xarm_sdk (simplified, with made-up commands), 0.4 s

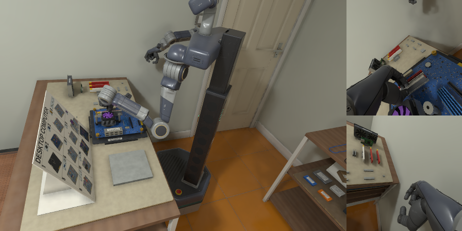R 421 -194 182, 0 0 -100, 100 0 0, 9, tips 17 30 107, 18 65 108, 7 43 74, -10 41 66, -21 39 59. L 391 320 70, 8 -8 -99, -68 73 -11, 0, tips 15 -40 123, 23 -54 125, 7 -54 125, -10 -43 56, -22 -42 51. Base. Camera -254 1107 797, 26 -77 -58, -90 -41 14
right.set_servo_cartesian([420.7, -194.4, 182.2, 179.9, -0.2, 90.0])
right.set_gripper_position(77)
right.move_thumb(17.1, 30.2, 106.5)
right.move_index(17.8, 64.6, 108.0)
right.move_middle(6.7, 43.1, 74.3)
right.move_ring(-9.8, 40.6, 65.8)
right.move_little(-21.1, 39.4, 59.2)
left.set_servo_cartesian([391.2, 319.9, 69.9, -173.7, 0.3, -137.2])
left.set_gripper_position(0)
left.move_thumb(15.2, -39.7, 122.8)
left.move_index(23.5, -53.9, 125.3)
left.move_middle(6.6, -53.6, 125.2)
left.move_ring(-10.0, -43.1, 55.9)
left.move_little(-22.1, -42.1, 50.9)
base.move(0.0, 0.0, 0.0)

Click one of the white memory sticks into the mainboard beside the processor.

right.set_servo_cartesian([422.1, -193.0, 182.5, 180.0, -0.1, 90.0])
right.set_gripper_position(79)
right.move_thumb(17.2, 30.1, 106.6)
right.move_index(18.2, 65.3, 107.9)
right.move_middle(6.7, 43.1, 74.4)
right.move_ring(-9.8, 40.6, 65.5)
right.move_little(-21.6, 39.5, 58.3)
left.set_servo_cartesian([392.7, 320.2, 71.8, -174.0, -0.2, -137.2])
left.move_thumb(23.2, -85.5, 90.0)
left.move_index(17.1, -27.1, 110.1)
left.move_middle(3.6, -27.2, 107.5)
left.move_ring(-10.1, -43.3, 55.8)
left.move_little(-21.7, -42.1, 50.8)
base.move(0.2, 0.1, 0.0)
